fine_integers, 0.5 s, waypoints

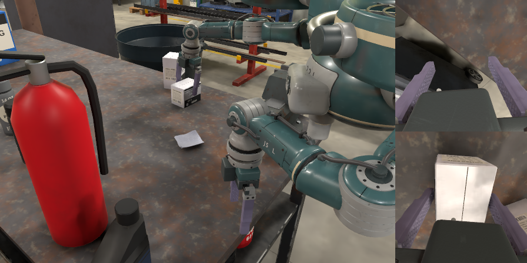R 364 -539 943, 10 -12 -99, 65 -74 16, 80. L 317 134 951, 0 0 -100, 0 -100 0, 80. Camera 467 591 1440, -11 -84 -53, -99 13 1
36388,-53917,94260,28035,10507,815,7958,31735,13446,95076,31415,0,-4,8000

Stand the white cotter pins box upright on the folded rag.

36377,-53909,94244,28033,10506,815,6963,31740,13454,95065,31414,2,-4,8000
